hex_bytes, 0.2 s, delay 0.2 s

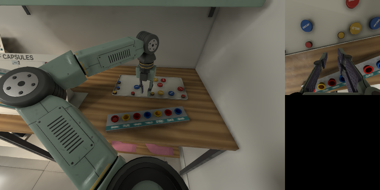R 17 375 413, 0 100 0, 95 0 -31, 30. Base. Head 6 45. Camera 1248, 0 70 71, 100 0 0

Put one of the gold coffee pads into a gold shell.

8AF88F8678037F96D5C04800800800800800
